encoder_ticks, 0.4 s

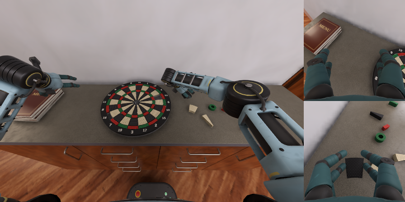R joints 90 14 -107 59 -123 98 29, 626 -241 78, 23 -70 -68, -95 -31 0, 30, tips 19 -24 130, 19 22 130, -19 29 131, -19 -28 131. L joints 24 63 0 122 -140 98 -41, 510 435 218, 61 35 -71, 50 -87 0, 112, tips 19 66 131, 19 -66 131, -19 -66 131, -19 66 131. Torso joints 743. Base. Head 0 47. Camera 134 1 523, 68 0 -73, 0 -100 0
3068,2205,836,2722,647,3167,2376,30,19,-24,130,19,22,130,-19,29,131,-19,-28,131,2318,2760,2047,3438,451,3169,1585,112,19,66,131,19,-66,131,-19,-66,131,-19,66,131,743,0,0,2048,2048,2583

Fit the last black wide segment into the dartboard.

3068,2207,836,2724,647,3166,2376,30,19,-24,129,19,22,130,-19,21,129,-19,-21,130,2323,2759,2043,3439,450,3171,1587,112,19,66,131,19,-66,131,-19,-66,131,-19,66,131,743,0,104,2048,2048,2583
